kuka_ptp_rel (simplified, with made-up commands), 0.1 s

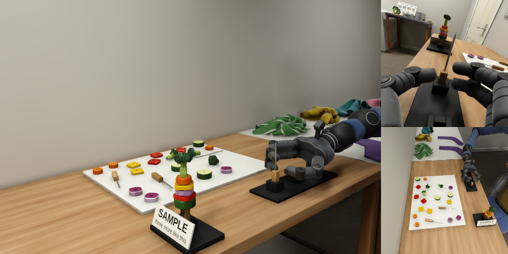R joints -9 65 -14 134 -20 13 132, 539 -148 63, 37 92 -13, 92 -35 18, 24, tips 0 -24 159, 15 22 160, -15 23 160. Torso joints 628. Camera 291 642 349, 52 -82 -21, -85 -53 -4

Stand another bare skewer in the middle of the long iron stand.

PTP_REL {A1 1.98, A2 2.54, A3 0.53, A4 0.34, A5 -1.84, A6 -1.62, A7 -1.55}
GRIP(24.3)
